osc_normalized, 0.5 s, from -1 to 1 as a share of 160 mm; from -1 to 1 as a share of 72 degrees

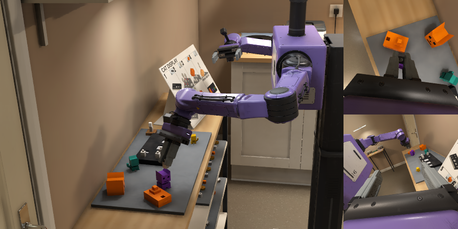R 326 -219 273, 15 99 -7, 97 -16 -19, 94. L 500 471 123, 32 47 -82, 82 -57 0, 15. Base. Camera 260 1917 893, 13 -91 -38, -99 -13 -4

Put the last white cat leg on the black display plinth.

[0.000, 0.000, 0.000, 0.000, 0.000, 0.000, -1.00, 0.370, -0.786, 0.004, -0.003, 0.004, -0.453, 0.85, 0.000, 0.000, 0.000]
